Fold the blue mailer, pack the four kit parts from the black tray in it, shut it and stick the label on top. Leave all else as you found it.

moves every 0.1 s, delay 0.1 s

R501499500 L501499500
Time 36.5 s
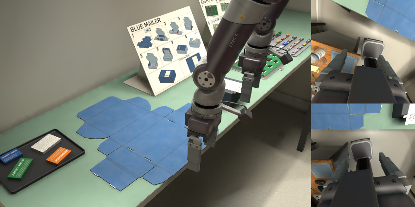C531 R573633476501600500549500587094e607515471 L528641411500600500549500587094e560522399

B504500499
B515499498
B530498495
B542497493
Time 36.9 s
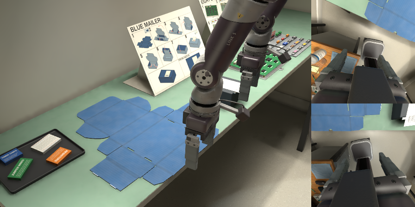C531 R571632477500600500549500587094e605515472 L526640413499600501549500587094e557522400

B550497492
B553497492
B551497492
B544497493
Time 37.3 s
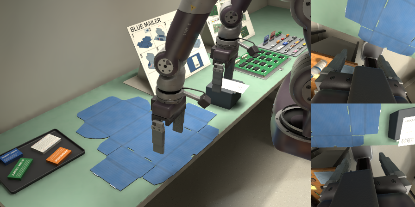C531 R552633492501600500552500586094e589515484 L505641429500600500551500586094e540522414

B533498495
B519499497
hold
hold
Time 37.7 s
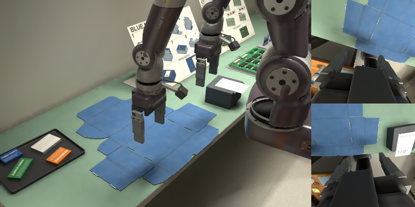C531 R543633500501600500553500585094e578514493 L495641437500600500552500585094e527522423

hold
hold
hold
hold
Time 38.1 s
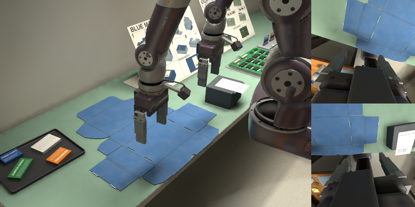C531 R544633499501600500553500585094e578515493 L496640436500600500552500585094e527522423

hold
hold
R497504504500501501460 L496503503500501500460
R489511509499502501460 L487508509501502499460
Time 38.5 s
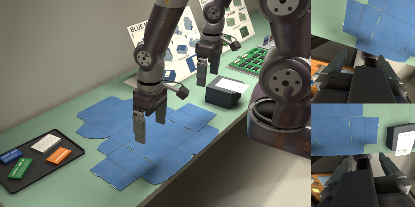C531 R544633500500600500553500585092e578515493 L496641437500600500552500585093e527522423

R480520516498503501463 L476514516502503499460
R474526522498503502500 L468518520502503499500
R471529524498503502500 L465521522502504499500
R471529524498504502500 L465521522502504499500
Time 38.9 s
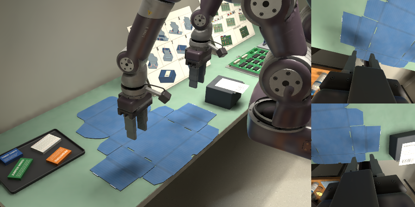C531 R534643507499600497556503582040e569522499 L484648444502600502556497583040e519530427

R472529524498504503500 L465521522503504499500
R472528524498504503500 L465520523503505499500
R472528524499504503500 L465520523503504499500
R473527523499504503500 L467519521503504500500
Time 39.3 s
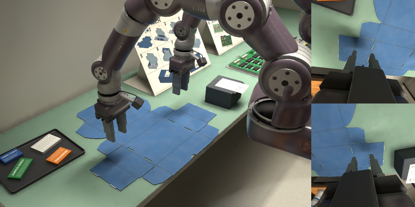C531 R521656518496600493561507579040e558537508 L468657454506600505561492578040e507545432

R479521518499503503500 L474515516502503500500
R487513511499502502500 L483509511501502500500
R494505505 L493504505
R499501502 L499500501
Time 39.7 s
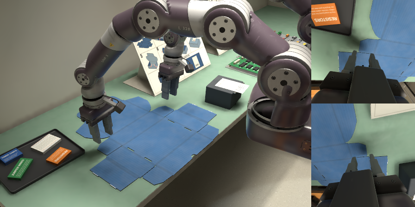C531 R513665525494599492564510576040e553548514 L458663461507599507564490576040e501558435

L501499500501500501500
L501499500
hold
hold
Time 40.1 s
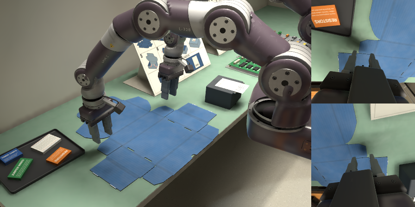C531 R513665525493599492564511576040e553549514 L458663461507599508565490576040e501559435

hold
hold
R502498499 L502498500
L502497500
hold
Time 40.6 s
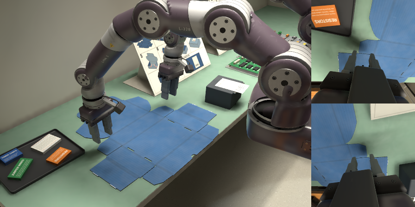C531 R513665525493599492564511576040e553549514 L458663461506599508565490576040e501559435

hold
hold
R501505499 L502506500
R501513498 L502513500
R500520498500501500500 L502519500
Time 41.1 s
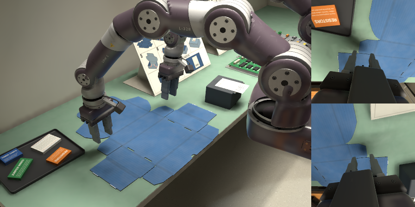C531 R513666525493599492564511576040e552550514 L458664461506599508565490576040e501559436

R500523498 L503523500
R500522498 L503521501500500500500
R500517498 L502517501
R501513498500500501500 L502512500500500500500
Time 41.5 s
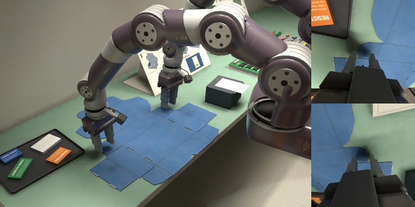C531 R513675524494599492565510575040e550558514 L459674461507599508565490576040e499567436

R501508499 L502508500
R501506500 L501504500
hold
hold
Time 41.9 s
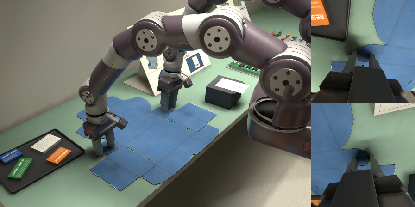C531 R513678524493599492565510575039e549560514 L459677461506599508565490576039e499570437

R499503497 L504502503
R497501494 L506501505
R496500493 L506501506
R496499494 L505500505
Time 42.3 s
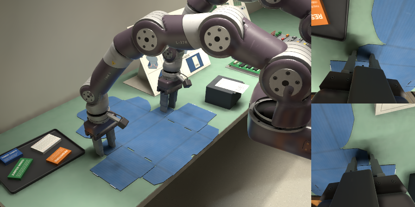C531 R512678523494600493565510576040e549561514 L460677462506600507564491576041e499570438

R498496496 L504496503
R498491497 L505492503
R497486496498500503500 L506487503503500498500
R496483495496500504500 L507484504504500496500
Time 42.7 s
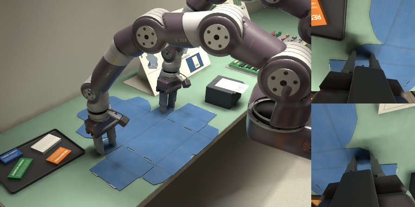C531 R512677522494600493565509575042e549559513 L460676463506600507565491576042e500568438

R495482494495500505500 L508483506505500495500
R494484493494500505500 L508486507506500495500
R498497497 L504499503505500496500
R502510503498500502500 L500511497
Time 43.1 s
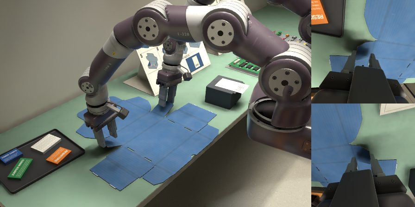C531 R510670521489599487564517575042e551554513 L461669464510599513564484575041e500563436

R506510507498500502500 L496511493502500497500
R507502508497500502500 L495504492
R506498506498500502500 L497498494
L500497497501500500500
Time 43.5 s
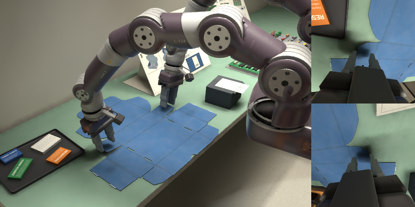C531 R512673523487598485564520574040e552556517 L459672462513598515563480575040e498567434

hold
R501499500
hold
hold
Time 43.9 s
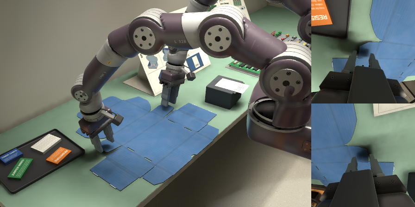C531 R513672524486598484564521574040e553556517 L459672461513598516563479575040e498567433

R501504499 L502503501
R500508498500501500500 L502508501
R499510498 L502510502500499499500
R498509498 L502508502
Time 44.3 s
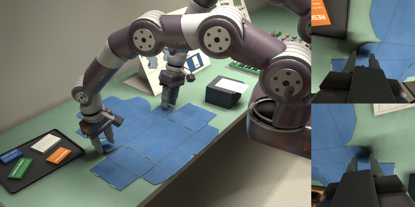C531 R513675523486598484564521574040e552557517 L459674461514598516563479575040e498569434

R497506495 L505505504
R496500493 L507500506
R496495494499500501500 L507494506502500500500
R496490495498500502500 L506490506503500498500
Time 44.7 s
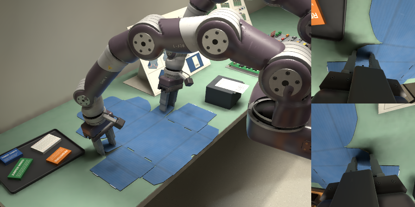C531 R511677522486598484564521574041e551560516 L460676463514598516562479575041e498571435

R495485493497500503500 L507487507503500497500
R493483492496500503500 L508485508503500497500
R492484490496500504500 L510484510504500496500
R491483490496501504500 L510483511504500497500
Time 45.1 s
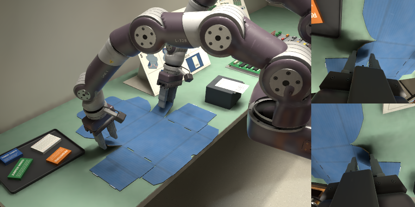C531 R510671520484597481564525573040e552556515 L462670465516597519562475574040e498566435

R491484488496500503500 L511484511504500497500
R490486487496500503500 L512486513504500497500
R487490483496500503500 L515490516504500497500
R484494480496500504500 L518493520504500497500
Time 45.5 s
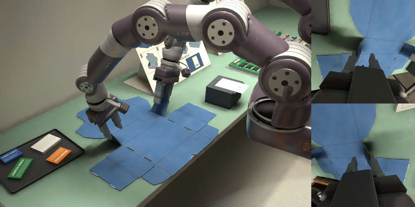C531 R505665515479595476563532571040e553552513 L466664470521595524561468573040e500562436

R483500479496500503500 L519500521504500497500
R483506479497500502500 L518506521503500497500
R485514482 L516514518501500499500
R489519486 L512519513
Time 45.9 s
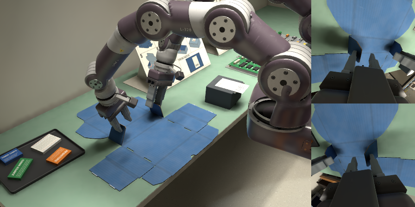C531 R497665506476593472561537570040e550555509 L474664479525592529559462571040e503561440

R494519491501500500500 L509519508
R497515495 L505515505500500500500
R499508498 L503508502
R501501501 L501501499499500501500
